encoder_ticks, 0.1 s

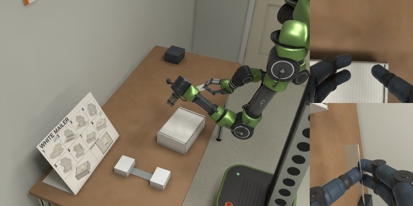R joints -41 -26 133 -20 -80 41, 433 -75 965, 96 2 -29, 29 -4 96, 0, tips 0 -7 144, 12 4 146, -12 4 146. L joints 2 8 113 53 -101 91, 556 125 977, 38 -20 -90, -18 -97 14, 26, tips 0 22 145, 12 -21 146, -12 -21 147. Torso joints 646. Base. Camera 114 1399 2063, 31 -71 -63, -92 -40 0
1578,1757,3556,1823,1139,2512,0,0,-7,144,12,4,146,-12,4,146,2076,2142,3338,2653,899,3082,26,0,22,145,12,-21,146,-12,-21,147,646,0,0,2048

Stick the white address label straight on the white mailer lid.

1580,1757,3555,1825,1141,2509,1,0,17,129,12,-20,132,-12,-19,132,2076,2142,3338,2653,899,3082,27,0,23,145,12,-21,146,-12,-21,147,646,0,0,2048
